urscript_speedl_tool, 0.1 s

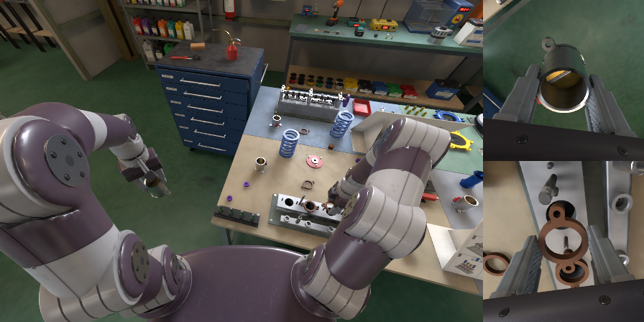R 385 738 333, -1 100 0, -25 -1 -97, 52. L -281 510 310, -1 100 -1, -84 -1 -54, 50. Base. Head 0 52. Camera 1603, 0 79 61, 100 0 0

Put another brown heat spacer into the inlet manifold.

speedl(in_tool([0.050, -0.008, 0.029, 0.01, 0.08, -0.01]), a=5) # right
rq_move(141) # right
speedl(in_tool([0.000, 0.000, 0.000, 0.00, 0.00, 0.00]), a=5) # left
rq_move(145) # left
set_base([0.000, 0.000, 0.00])
set_head([0.00, 0.00])
